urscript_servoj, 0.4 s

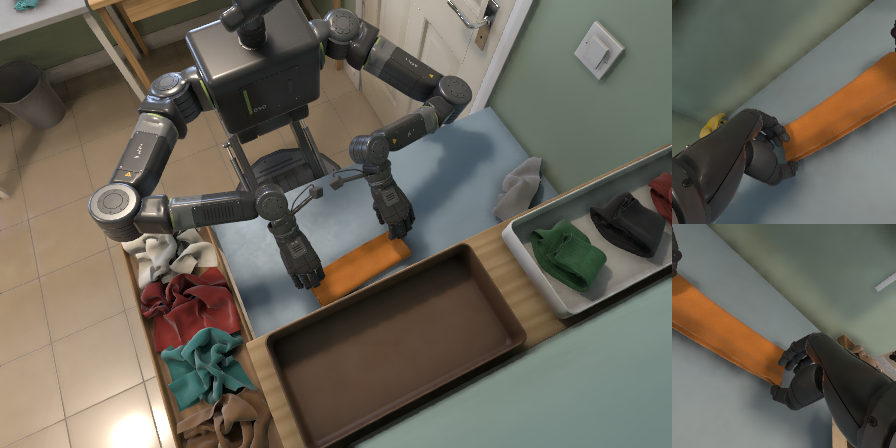R joints 108 39 -103 116 -130 71 -97, 536 -102 55, 11 1 -99, 99 8 11, 32, tips 15 24 124, 21 70 126, 4 71 125, -12 71 122, -28 72 110. L joints 79 37 -69 119 37 -96 74, 522 119 55, 11 1 -99, -99 -7 -11, 32, tips 15 -23 125, 21 -71 125, 4 -71 125, -12 -71 122, -28 -73 109. Torso joints 193. Base. Camera 846 -160 1043, -37 15 -92, 45 89 -3
servoj([1.8831, 0.6727, -1.7916, 2.0187, -2.2722, 1.2325, -1.6933]) # right
rq_move(170) # right
set_thumb([0.015, 0.024, 0.124]) # right
set_index([0.021, 0.070, 0.126]) # right
set_middle([0.004, 0.071, 0.125]) # right
set_ring([-0.012, 0.071, 0.122]) # right
set_little([-0.028, 0.072, 0.110]) # right
servoj([1.3830, 0.6490, -1.2048, 2.0788, 0.6517, -1.6691, 1.2905]) # left
rq_move(169) # left
set_thumb([0.015, -0.023, 0.125]) # left
set_index([0.021, -0.071, 0.125]) # left
set_middle([0.004, -0.071, 0.125]) # left
set_ring([-0.012, -0.071, 0.122]) # left
set_little([-0.028, -0.073, 0.109]) # left
set_torso([0.193])
set_base([0.000, 0.000, 0.0000])

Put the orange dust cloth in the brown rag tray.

servoj([1.9197, 0.6833, -1.7663, 2.0388, -2.1820, 1.2617, -1.7209]) # right
rq_move(171) # right
set_thumb([0.015, 0.023, 0.125]) # right
set_middle([0.004, 0.070, 0.126]) # right
set_ring([-0.012, 0.070, 0.121]) # right
set_little([-0.028, 0.073, 0.110]) # right
servoj([1.4106, 0.6430, -1.1693, 2.0994, 0.7278, -1.7283, 1.2883]) # left
rq_move(168) # left
set_thumb([0.015, -0.023, 0.124]) # left
set_index([0.021, -0.070, 0.125]) # left
set_ring([-0.013, -0.071, 0.122]) # left
set_base([0.000, 0.000, 0.0001])
